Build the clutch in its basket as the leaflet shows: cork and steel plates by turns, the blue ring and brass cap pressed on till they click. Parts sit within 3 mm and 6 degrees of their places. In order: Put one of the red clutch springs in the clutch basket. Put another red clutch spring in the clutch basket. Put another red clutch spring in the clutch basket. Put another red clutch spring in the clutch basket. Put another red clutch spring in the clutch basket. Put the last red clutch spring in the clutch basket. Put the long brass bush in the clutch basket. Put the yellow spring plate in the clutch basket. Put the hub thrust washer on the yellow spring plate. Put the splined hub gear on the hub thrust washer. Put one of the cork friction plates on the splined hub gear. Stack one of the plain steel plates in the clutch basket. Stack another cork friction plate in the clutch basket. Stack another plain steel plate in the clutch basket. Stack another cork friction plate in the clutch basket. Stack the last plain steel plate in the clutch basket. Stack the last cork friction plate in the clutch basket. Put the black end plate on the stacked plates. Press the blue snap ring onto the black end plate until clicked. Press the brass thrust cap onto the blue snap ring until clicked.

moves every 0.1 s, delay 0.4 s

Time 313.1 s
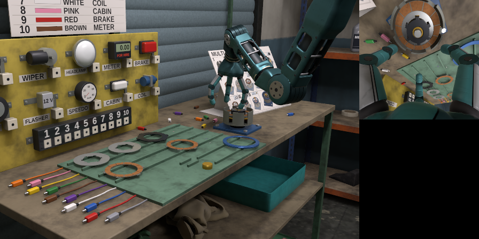C515 R540574595489599497487495401091t500443653i549528653m459524653e578551535

R464505467501493500500t500512493i490494486m503498495
R463506468501493500500t500511490i490494489m502499499
R463507467502493501500t500511487i496498493
R463507468502493501500t500510490i497498497
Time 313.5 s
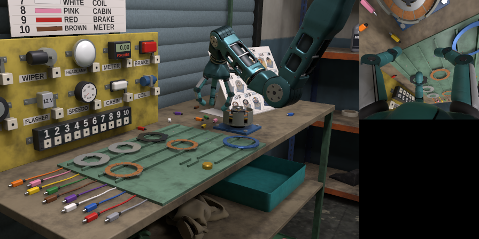C515 R526575582489599498496497400063t500452652i535520648m473516638e573552529

R464508467501493501500t500505499m503498499
R464508468501494501500t500500504i496498498m505497498
R464508467501494501500t500497501i499499500m499500500
R463508467501494500500t500501496
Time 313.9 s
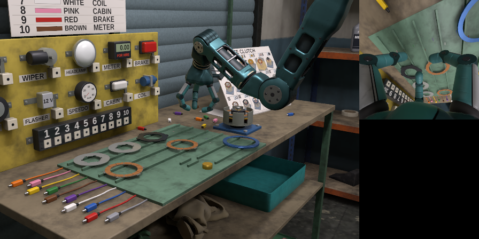C515 R510578569489599499506500400045t500468638i527515637m475515637e568551523

R463508467501494501500t500499497i500500501m498501500
R464509467501494501500t500502499i497498499m503498499
R464508468502495501500t500499500i501500500m499500500
R464508468502495501500t500502498i498499499m502499499
